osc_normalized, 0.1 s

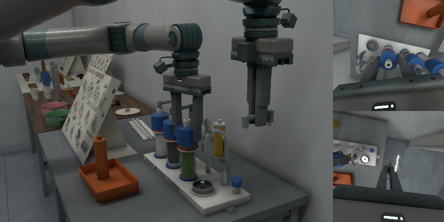R 753 -220 252, 0 0 -100, 30 -95 0, 10. L 650 5 151, 0 1 -100, -62 79 0, 57. Base. Camera 476 -869 468, 13 95 -27, 99 -15 -4

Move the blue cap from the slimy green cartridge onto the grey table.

[-0.002, 0.000, 0.002, 0.000, 0.000, 0.000, 1.00, 0.000, -0.001, 0.003, 0.000, 0.000, 0.083, 0.27, 0.000, 0.000, 0.000]
